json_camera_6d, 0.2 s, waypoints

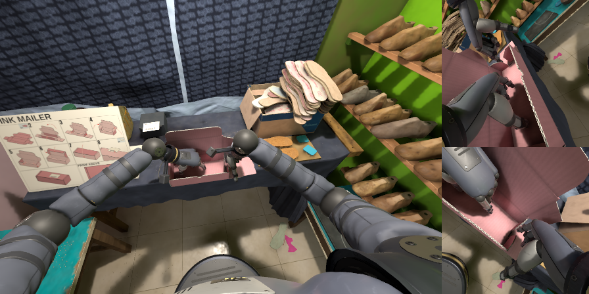R 41 90 675, 6 82 58, -26 -54 80, 70, tips 15 -12 123, 16 104 124, 6 43 75, -10 40 67, -21 39 60. L -119 101 713, -3 52 85, -97 19 -15, 58, tips 13 3 124, 14 -96 126, 6 -44 73, -10 -41 65, -21 -40 58. Base. Head -10 50. Camera 1376, 0 -65 -76
{"right": {"position": [0.041, 0.090, 0.675], "rotation": [-0.963, 0.200, -0.182, -0.263, -0.543, 0.798], "gripper": 0.070, "thumb": [0.015, -0.012, 0.123], "index": [0.016, 0.104, 0.124], "middle": [0.006, 0.043, 0.075], "ring": [-0.010, 0.040, 0.067], "little": [-0.021, 0.039, 0.060]}, "left": {"position": [-0.119, 0.101, 0.713], "rotation": [0.240, 0.830, -0.503, -0.970, 0.188, -0.152], "gripper": 0.058, "thumb": [0.013, 0.003, 0.124], "index": [0.014, -0.096, 0.126], "middle": [0.006, -0.044, 0.073], "ring": [-0.010, -0.041, 0.065], "little": [-0.021, -0.040, 0.058]}, "base": [0.000, 0.000, 0.000], "head": [-0.176, 0.872]}

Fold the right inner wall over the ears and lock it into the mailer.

{"right": {"position": [0.065, 0.074, 0.688], "rotation": [-0.935, 0.172, -0.311, -0.350, -0.596, 0.723], "gripper": 0.070, "thumb": [0.016, -0.011, 0.124], "index": [0.015, 0.106, 0.123], "middle": [0.006, 0.043, 0.075], "ring": [-0.010, 0.040, 0.067], "little": [-0.021, 0.038, 0.060]}, "left": {"position": [-0.121, 0.110, 0.722], "rotation": [0.231, 0.823, -0.518, -0.973, 0.182, -0.145], "gripper": 0.059, "thumb": [0.016, 0.003, 0.125], "index": [0.014, -0.097, 0.125], "middle": [0.006, -0.044, 0.073], "ring": [-0.010, -0.041, 0.065], "little": [-0.021, -0.040, 0.058]}, "base": [0.000, 0.000, 0.000], "head": [-0.181, 0.870]}
